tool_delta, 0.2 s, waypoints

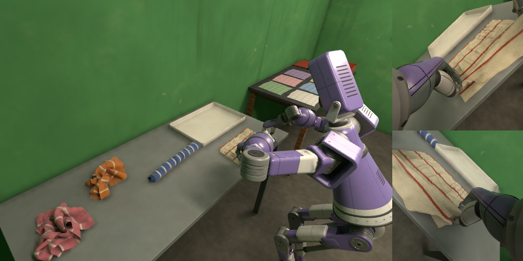R 481 827 1190, 0 100 0, -90 0 44, 0, tips 15 39 125, 21 51 126, 4 48 126, -13 48 122. L 297 810 959, 0 100 0, 56 0 -83, 0, tips 15 -44 122, 22 -57 125, 4 -54 124, -12 -52 122. Base. Camera 1702, 3 56 83, 100 -5 0

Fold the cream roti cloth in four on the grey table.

R500500500500500500503t500499499i500507500m501508499r500507500 L500500500t501492497i499508498m500501500r500500500 B500500500
